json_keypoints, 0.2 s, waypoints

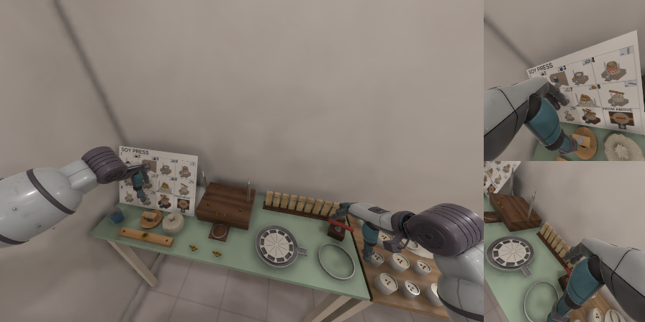R 490 -315 203, 0 0 -100, 95 30 0, 119, tips 21 -14 152, 34 129 154, 9 130 154. L 607 471 207, 0 0 -100, -88 -48 0, 77, tips 22 -7 154, 34 -105 155, 9 -105 154. Base. Head 6 38. Camera 158 9 743, 78 8 -62, 11 -99 0
{"right": {"points": [490.4, -315.1, 322.9, 423.9, -335.7, 203.0, 556.5, -294.0, 202.8], "thumb": [21.4, -13.7, 151.9], "index": [33.9, 129.4, 153.7], "middle": [8.9, 130.3, 154.5]}, "left": {"points": [606.5, 471.5, 327.2, 564.0, 448.0, 207.2, 649.7, 494.3, 207.3], "thumb": [21.8, -6.9, 154.0], "index": [33.7, -104.6, 154.6], "middle": [8.7, -104.9, 154.5]}, "base": [0.0, 0.0, 0.000], "head": [0.106, 0.667]}

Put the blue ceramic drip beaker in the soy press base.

{"right": {"points": [491.2, -314.1, 322.6, 424.9, -335.8, 202.8, 557.4, -293.9, 202.5], "thumb": [21.2, -13.5, 151.9], "middle": [8.4, 130.3, 154.5]}, "left": {"points": [597.4, 529.9, 300.2, 558.6, 502.3, 179.6, 638.7, 559.3, 180.9], "thumb": [21.7, -7.9, 152.8], "index": [33.7, -106.6, 154.6], "middle": [8.8, -106.7, 154.4]}, "base": [0.3, 0.3, -0.001], "head": [0.098, 0.669]}
